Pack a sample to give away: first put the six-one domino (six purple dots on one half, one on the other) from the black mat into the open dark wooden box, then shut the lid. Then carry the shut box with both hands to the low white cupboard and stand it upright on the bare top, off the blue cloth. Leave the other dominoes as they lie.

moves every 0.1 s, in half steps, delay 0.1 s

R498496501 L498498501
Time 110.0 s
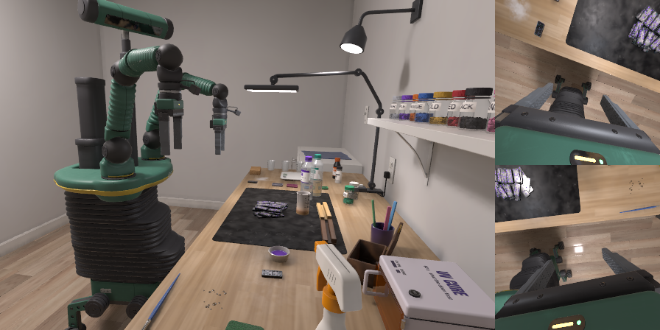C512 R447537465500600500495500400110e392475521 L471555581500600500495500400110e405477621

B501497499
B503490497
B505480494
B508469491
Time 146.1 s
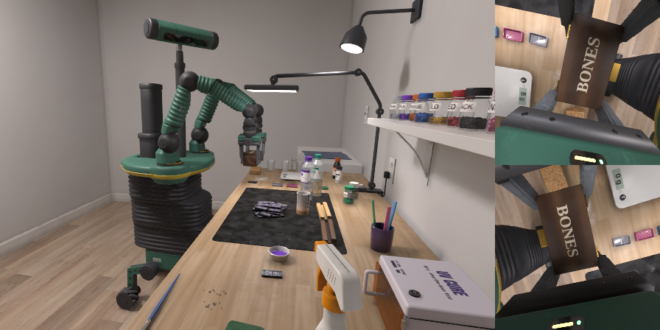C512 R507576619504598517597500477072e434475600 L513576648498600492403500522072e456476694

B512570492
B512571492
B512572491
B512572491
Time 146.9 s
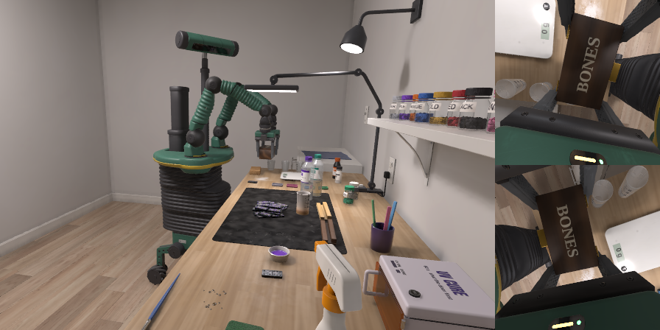C512 R531576675505598517596500472072e455475656 L539576704497600492404500528072e482476749

B511565492
B510562492
B510559493
B509555494
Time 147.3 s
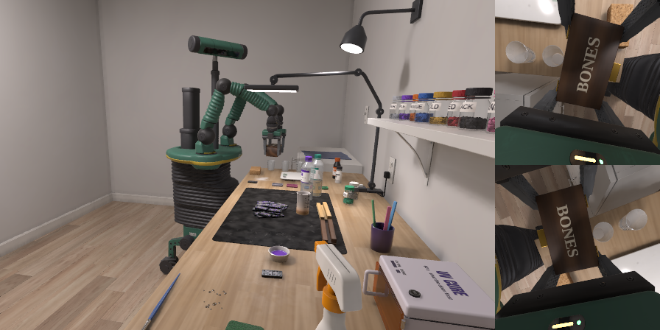C512 R542576699505598517595500470072e466475682 L551576727497600492405500530072e496476774

B508551494
B508547494
B507542495
B506537496
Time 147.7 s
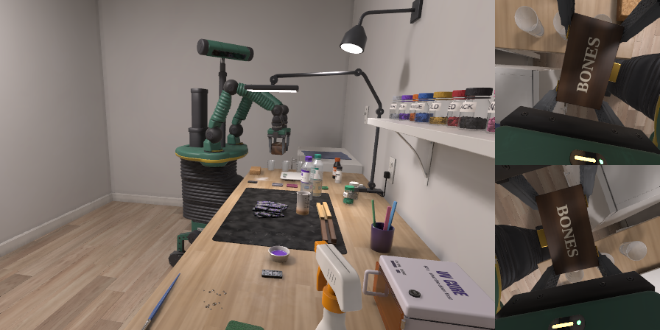C512 R552576717505598517595500468072e476475702 L561576745497600491405500532072e507476794

B505531496
B504526497
B503520498
B502514498
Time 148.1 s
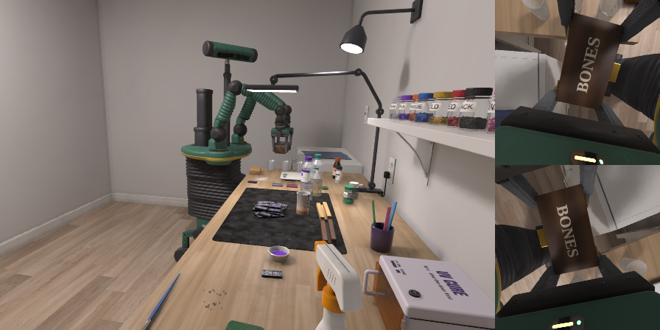C512 R557576728505598516594500467072e481475714 L567576755497600492405500533072e514476806

B501508499
hold
hold
R511498499500498500500 L511496499500498500500
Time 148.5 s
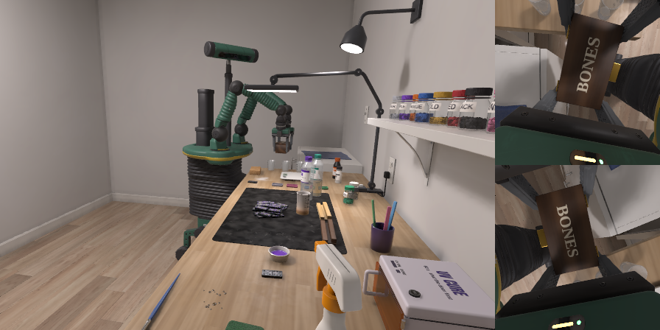C512 R558576730505598516594500467072e483475718 L568576758497600492406500533072e516476809

R531500500500496500500 L527498501500496500500
R557504503500492500500 L550502506500492500500
R580506503500490500500 L569506506498490499500
R592506505501490498500 L581506506498490499500
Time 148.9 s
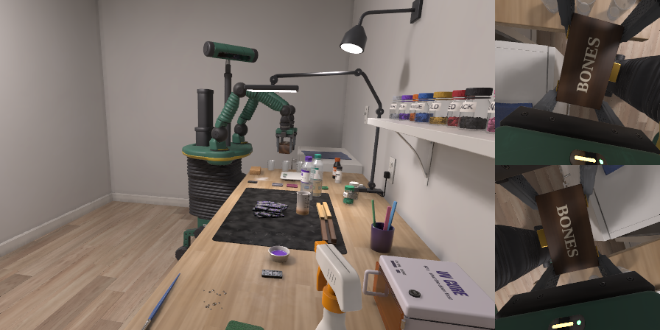C512 R567577730504598517596501471072e489478716 L575577758497600492404499529072e520477808

R596506504501488498500 L586506505499488498500
R596506504501488496500 L586506505499488498500
R596510504501490496500 L584510504499490498500
R590518504501492496500 L581518506499492498500
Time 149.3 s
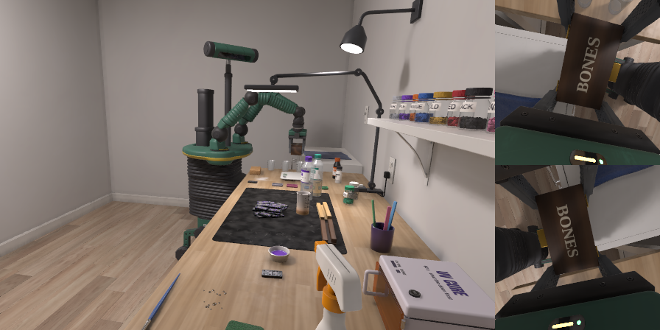C512 R587579730503599517598501479072e507490714 L593579759498600492402499521072e531484806

R582526504501494498500 L576526504498494499500
R563530503 L561530504
R547532503 L545532502
R526526503 L527526501
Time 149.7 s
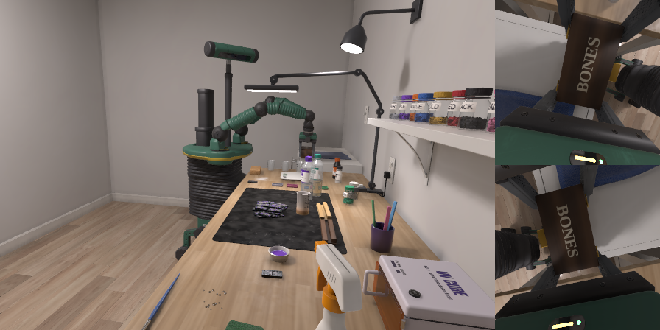C512 R603585731502599517598501482072e522507716 L608585760498600492402499518072e543495804

R512520501 L510520501
R502512501 L502512501
R498508499 L496506499
L496502499498500499500
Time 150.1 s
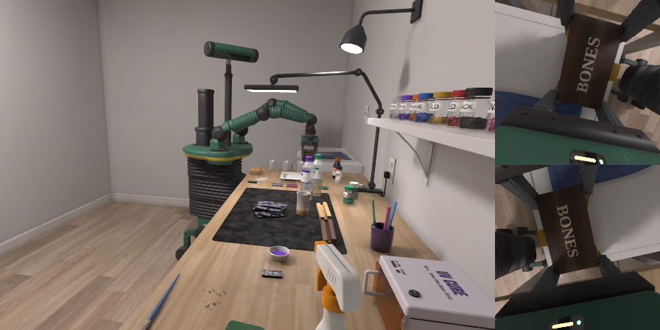C512 R606590731503599517598500482072e526513717 L611590760498600492402500518072e546499803

L496500499
hold
hold
R496500499502500499520 L498500499500500500520
hold
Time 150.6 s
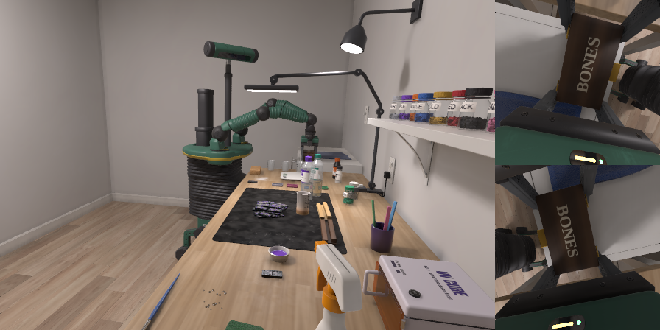C512 R606590731503599517598500482072e526513717 L611590760498600491402500518072e547499803

R498498499
L496496499
R497490497 L497490503
R496480491 L500480508
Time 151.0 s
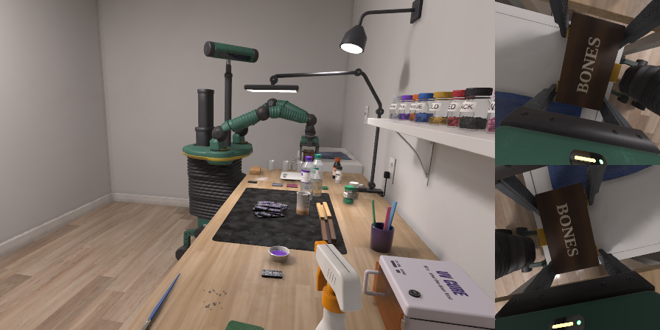C512 R606590731503598517598500482092e525513716 L611590760498600491402500518092e546499803

R491462481 L499462520
R481442472 L493442533
R466430466 L481428545
R449426465 L465426551
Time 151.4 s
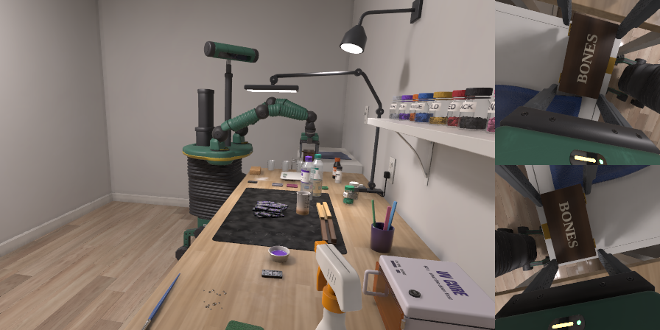C512 R604583728504598518598500482092e523509714 L611584764498600491402500518092e544495806

R430432468 L448432552
R415444477 L428444549
R405456484499500502500 L417456546
R403464490 L412464542
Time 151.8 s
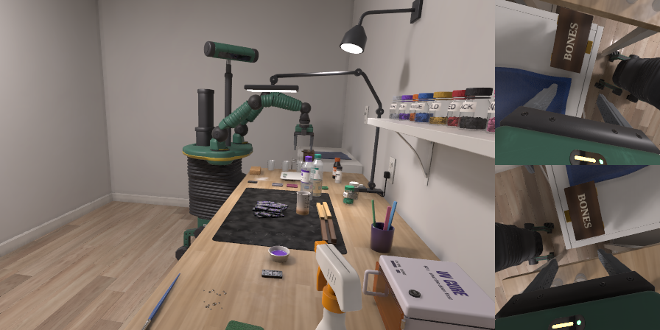C512 R591570721504598517598499482092e510494710 L601570774499600491402501518092e532484813

R417472494 L424472535
R439480496 L446480524
R466488497 L469488514
R485494500 L486494506
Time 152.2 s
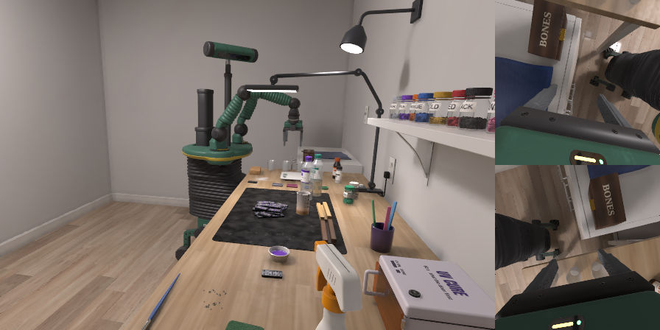C512 R576565720504598517598499482092e495482711 L587565781499600491402501518092e517475816

hold
hold
hold
hold
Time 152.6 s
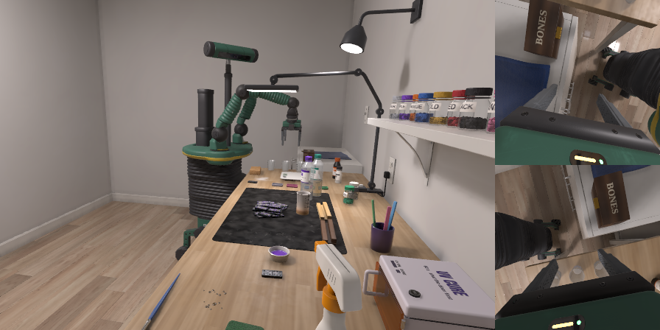C512 R573564719503598517598500482092e494481711 L584564783498600491402500518092e515475817

hold
hold
hold
hold
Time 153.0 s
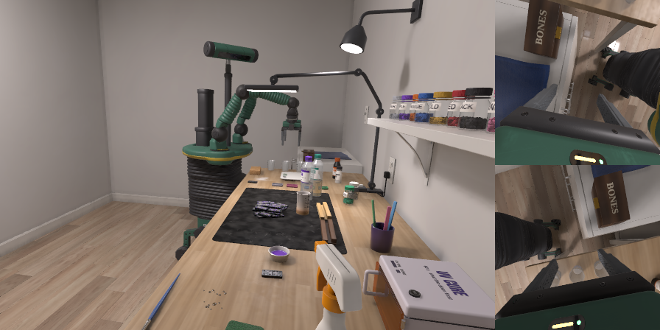C512 R573564719503598517598500482092e494481711 L584564782498600491402500518092e515475817

hold
hold
hold
hold
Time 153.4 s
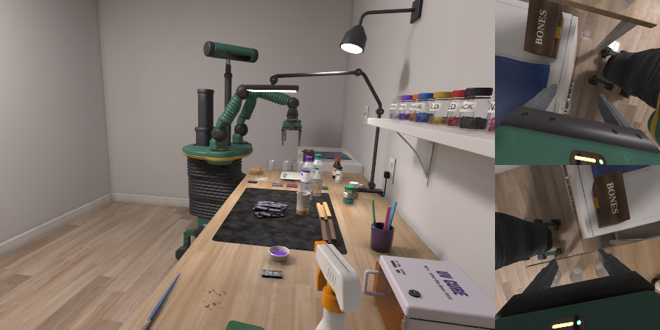C512 R573564719503598517598500482092e494481711 L584564782498600491402500518092e515475817

done
